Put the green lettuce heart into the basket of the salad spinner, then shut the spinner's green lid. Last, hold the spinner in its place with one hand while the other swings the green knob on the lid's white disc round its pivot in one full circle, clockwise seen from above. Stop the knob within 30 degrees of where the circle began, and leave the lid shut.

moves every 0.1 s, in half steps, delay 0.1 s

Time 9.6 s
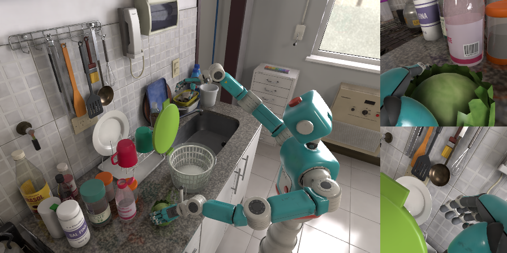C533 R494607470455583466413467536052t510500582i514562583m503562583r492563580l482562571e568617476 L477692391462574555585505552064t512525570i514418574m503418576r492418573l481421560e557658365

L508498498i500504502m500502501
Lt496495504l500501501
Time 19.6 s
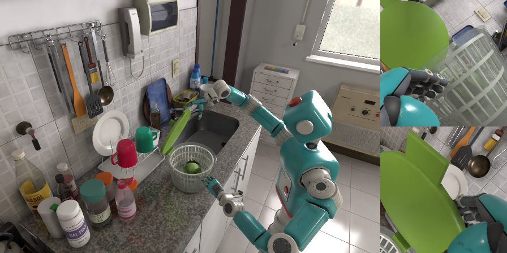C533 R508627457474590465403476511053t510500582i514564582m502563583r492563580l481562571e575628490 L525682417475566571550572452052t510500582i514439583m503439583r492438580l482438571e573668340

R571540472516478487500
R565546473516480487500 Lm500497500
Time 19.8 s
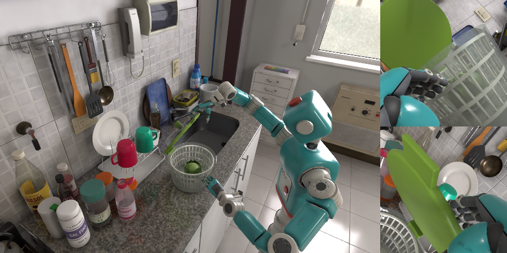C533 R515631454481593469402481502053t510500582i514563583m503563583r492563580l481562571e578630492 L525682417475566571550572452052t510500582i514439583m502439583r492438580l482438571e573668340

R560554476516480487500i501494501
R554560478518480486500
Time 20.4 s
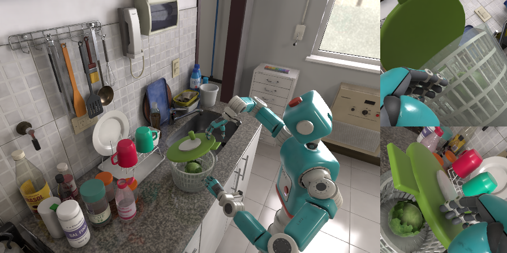C533 R531650448498599485402495479052t510500582i515561583m503562583r492563580l481562571e583635496 L525682417475566571550572452052t510500582i514439583m502438583r492438580l482438571e573668340

R519562493516488492500
R512550496512490494500
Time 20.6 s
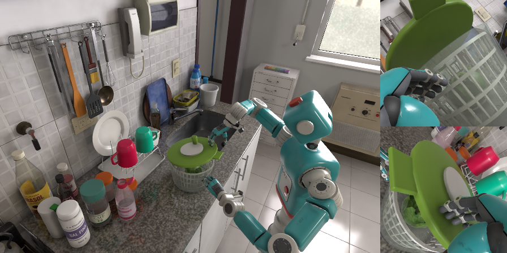C533 R534658448502600492404500474051t510500582i514559583m503562583r492563580l481562571e583637496 L525682417475566571550572452052t510500582i514439583m502438583r492438580l482438571e573668340

R506538499509494495500i500499500 Lm501498501
R504526498505496497500i500503500
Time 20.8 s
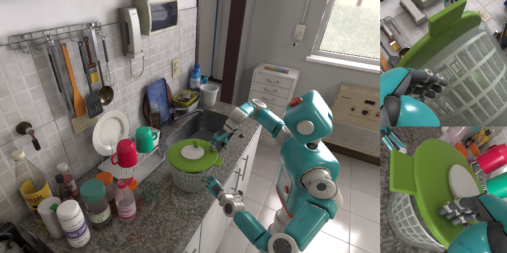C533 R535662448504600496404503471050t510500582i514557583m503563582r492563580l481562571e582638496 L525682417475566571550572452052t510500582i514439583m502438583r492438580l482438571e573668340

R504514498i500504500m500498500
Ri500505500m500498501 Lm501499500
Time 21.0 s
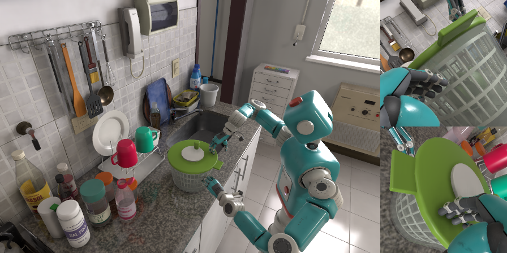C533 R535664447504600497405503470050t510500582i513558583m502563582r492563580l481562571e582638496 L525682417475565571550572452052t510500582i514439583m503437583r492438580l482438571e572668340

Ri501505500
R500510500503500496500m501496502
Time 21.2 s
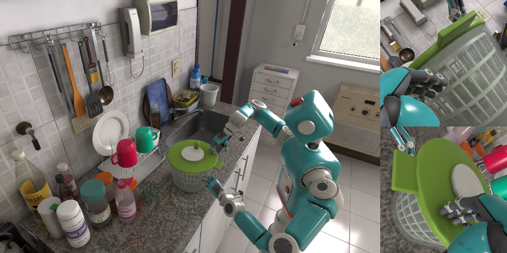C533 R535664447503600497405502470051t510500582i513559583m502564582r492563580l481562571e582638496 L526682417475565571550572452053t510500582i514439583m503437583r492438580l482438571e572668340

Ri501506500 L500500500m500500499
Ri501506499m501495502
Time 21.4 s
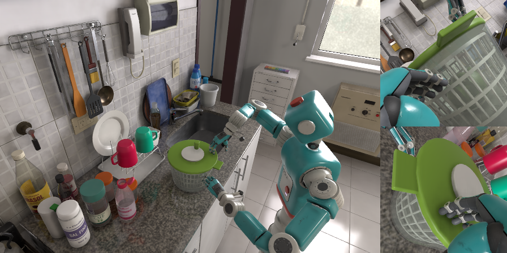C533 R535664448503600498405502469051t510500582i514559583m503564582r492563580l481562571e582638496 L525682417475565571550572452052t510500582i514439583m504437583r492438580l482438571e572667340

R497498499499502498500i501507499 L504494495m499500499
R492472502499504503500m500495502e495486496 L512484485
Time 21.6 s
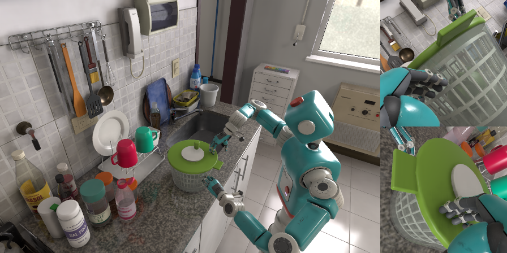C533 R535664448503600498405502470053t510500582i514563583m503563582r492563580l481562571e582638496 L525683417475566571550572452052t510500582i514439583m503437583r492438580l482438571e572667340

R478448505498506510500i500499500e492478493 L517472477m499501500
R458436506497508515500i499497500m499501499 L517462477501502502500
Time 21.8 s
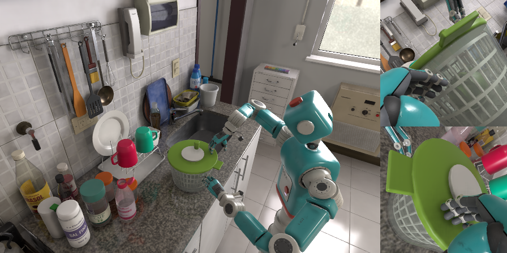C533 R533660448501600497404500471052t510500582i515566582m503559584r492563580l481562571e581636496 L526681415475566571551572452052t510500582i514439583m503437582r492438580l482438571e574666337

R438440507496510518500m500503499 L511456483
R421450508497510520500m500503499 L500454491502504499500
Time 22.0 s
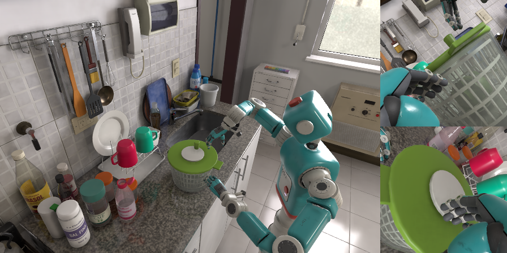C533 R527654449495600496404494474051t510500582i514563583m503559583r492563580l481562571e579634494 L528677413475565572550572452052t510500582i514439583m502438582r492438580l482438571e574662335

R412462508499510519500i500499500 L490456503
R407474508499508516500 L481462512500504500500
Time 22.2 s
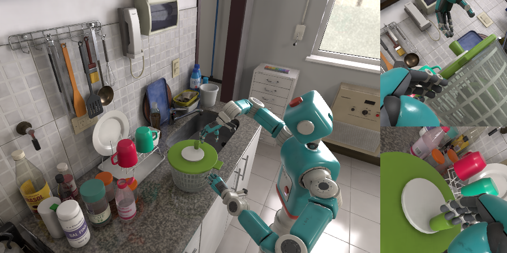C533 R518649450488599495403488478052t510500582i514562582m503562583r492563580l481562571e575633491 L527672413477565572549572451052t510500582i514439583m502438582r492438580l482438571e572657335

R411488506498506514500 L477472521498506501500
R419506504499504512500 L474482527
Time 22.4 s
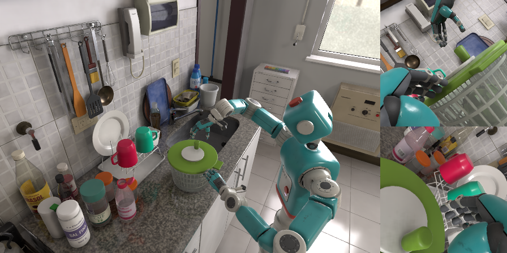C533 R508647450483598495404483480052t510500582i514562582m503562583r492563580l481562571e570632487 L524668414478565572549572450052t510500582i514439583m502438582r492438580l482438571e569653337

R438524503 L471494531500504500500
R465536502 L474504532
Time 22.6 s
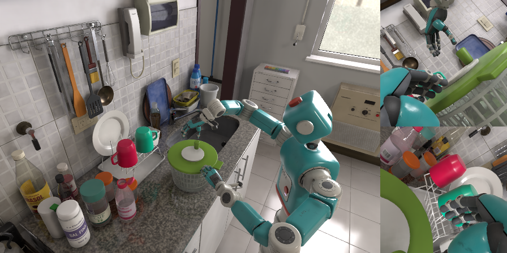C533 R499648451480598495404479482052t510500582i514562583m503562583r492563580l481562571e567633484 L521667417479566572548572449052t510500582i514439583m502438582r492438580l482438571e566651340

R490538503501500502500 L478510527501502502500
R508530503 L488514520
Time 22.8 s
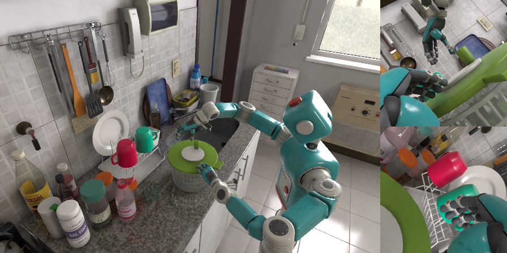C533 R496653451480598495404479482052t510500582i514562583m503562583r492563580l481562571e566635483 L518668421480565573547572449052t510500582i514439583m502438582r492438580l482438571e563651344

R514518502 L495512512
L500506504
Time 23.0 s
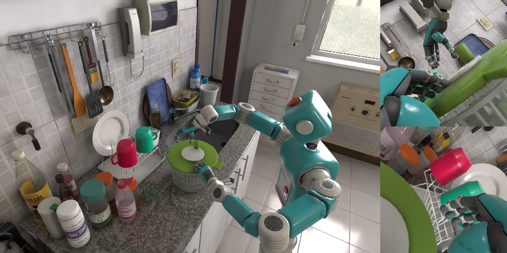C533 R497655452479598496404479482052t510500582i514562583m503562583r492563580l481562571e567636485 L516669423480565573547572449052t510500582i514439583m502438582r492438580l482438571e562652346

hold
hold
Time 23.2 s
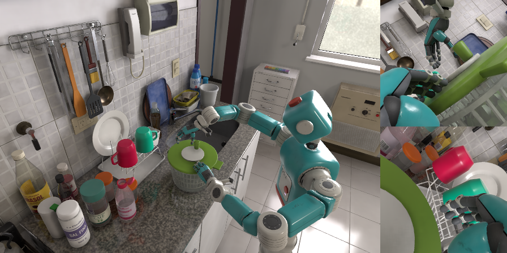C533 R497656452479598496404479481051t510500582i514562583m503562583r492563580l481562571e567636485 L516670423479565573547572449052t510500582i514439583m502438582r492437580l482438571e562652346

hold
Lm500500501
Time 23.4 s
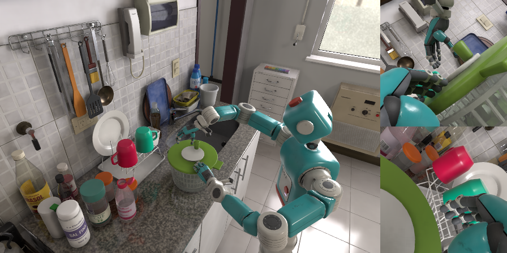C533 R497656452479598496404479481051t510500582i514562583m503562583r492563580l481562571e567636485 L516670423479565573547572449052t510500582i514439583m502438582r492437580l482438571e562652346

Lr500501500
R505498497
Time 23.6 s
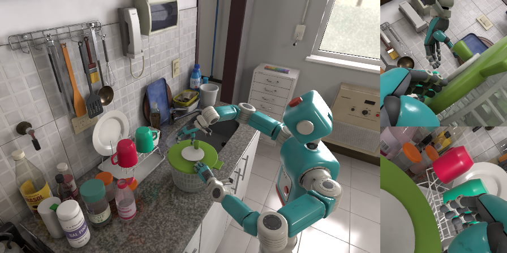C533 R497656452479598496404479482051t510500582i514562583m503562583r492563580l481562571e567636485 L516670423479565573547572449052t510500582i514439583m502438583r492437580l482438571e562652346

Lr500502501
hold
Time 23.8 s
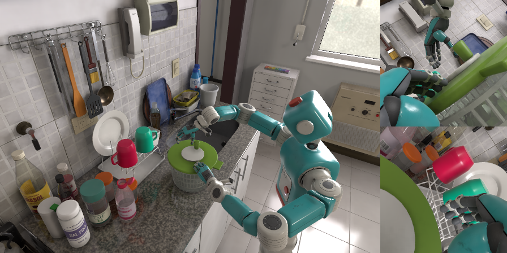C533 R497656452479598496404479481051t509501582i514562583m503562583r492563580l481562571e567636485 L516670423479565573547572449052t510500582i514439583m503437583r492437580l482438571e562652346

R504498500t501499500 Lm500501500
hold
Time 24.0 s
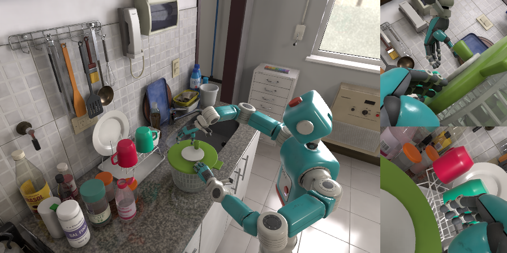C533 R497656452479598496404479481051t509501582i514562583m503562583r492563580l481562571e567636485 L516670423479565573547572449052t510500582i514439583m503437583r492437580l482438571e562652346

Lm501502500
L504502500t500496500i500503500m500500499r499500500l500505501
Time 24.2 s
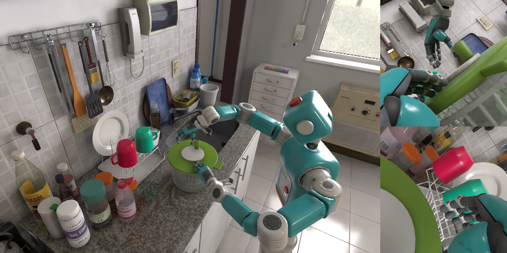C533 R497656452479598496404479481051t510500582i514562583m503562583r492563580l481562571e567636485 L516670423479565573547572449052t510500582i514439583m503437583r492437581l482438571e562652346

Rt500499499 L504508500m500499500r500499500
L503514501t500496500i500503500l500505501
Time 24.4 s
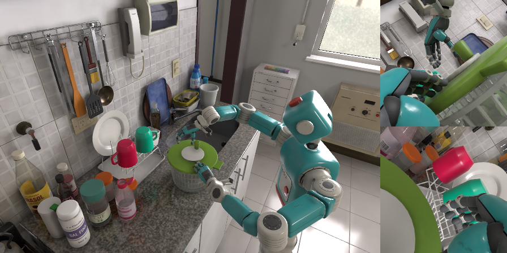C533 R497656452479598496404479482051t510500582i514562583m503562583r492563580l481562571e567636485 L516670423479565573547572449051t510499582i514440583m503437582r492436580l482440572e562652346

Rt500498499 L503516501t500496500i500498500l500499500
L504518503t500493500i500504500m500503500l499500500
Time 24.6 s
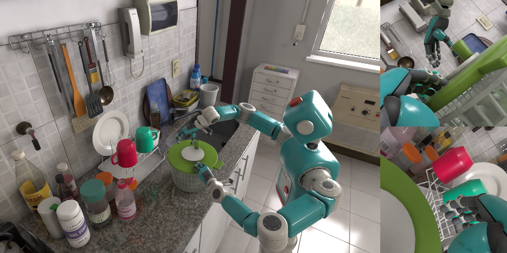C533 R498656452479598496404479481050t510502582i514562583m503562583r492563580l481562571e567636485 L516670423479564574546573449050t510496582i514438583m503435582r493434580l483440571e562653346

Lt500492500i499506501m499505501l499500500
Rt501498500 Li499508501m499507501r499503501l499501500
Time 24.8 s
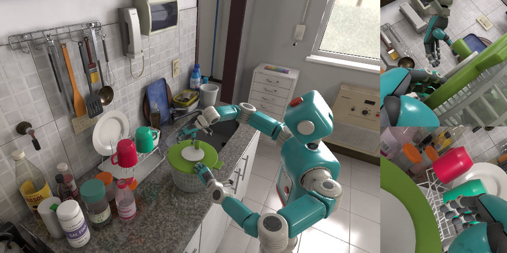C533 R498656452479598496404479481052t510500582i514562583m503562583r492563580l481562571e567636485 L516671422478564574546573450049t510493582i515435582m503432582r493431579l483436570e563654346

Rt500500501 Ll499500500
Ll499499500
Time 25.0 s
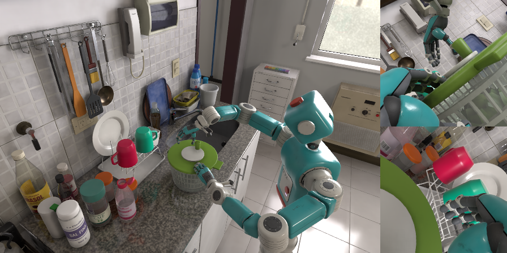C533 R498656451479598496404479481053t510499582i514562583m503562583r492563580l481562571e567636485 L516671422478564574546573450047t510490582i514435582m503432582r493431579l483436570e563654346

Ll499503501
Rt500501500 Ll499500500
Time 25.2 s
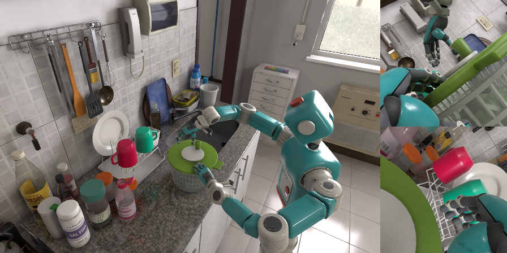C533 R498656451479598496404479482053t510499582i514562583m503562583r492563580l481562571e567636484 L516671422478564574546574450047t510490582i514435582m503431582r493431579l482435569e563654346

R505500502
R508500503 Ll500496498
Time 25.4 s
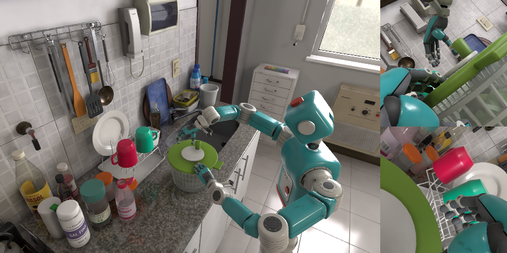C533 R498656451479598496404479481052t510500582i514562583m503562583r492563580l481562571e567636485 L516671422478564574546574450047t510490582i514435582m503431582r493431579l482435569e563654346

R510500502 Ll500497499
R510498502 Ll500497498
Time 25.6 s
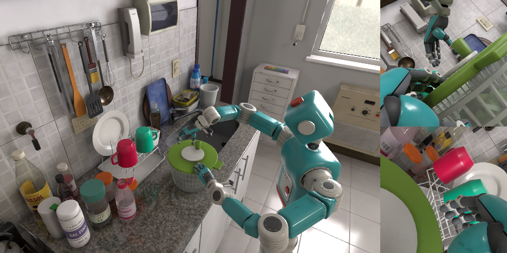C533 R498656452479598496404479481052t510500582i514562583m503562583r492563580l481562571e567637485 L516671422478564574546574450047t510490582i514435582m503431582r493431579l482433569e562654346

R513498502 Ll499500500
R514498502 Ll500501501
